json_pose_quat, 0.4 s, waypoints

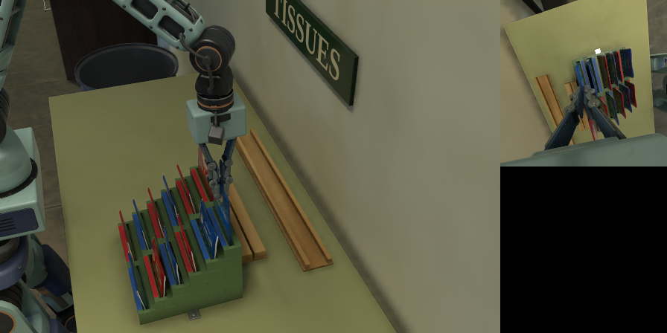R 436 -186 250, -1 -5 -100, -100 0 1, 3. Base. Camera 218 -1031 971, 25 75 -61, 95 -32 -1
{"arm": {"position": [0.436, -0.186, 0.250], "rotation": [0.021, 0.706, -0.708, 0.015], "gripper": 0.003}, "base": [0.000, 0.000, 0.000]}

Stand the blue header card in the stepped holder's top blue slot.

{"arm": {"position": [0.437, -0.192, 0.235], "rotation": [0.006, 0.706, -0.708, 0.001], "gripper": 0.000}}
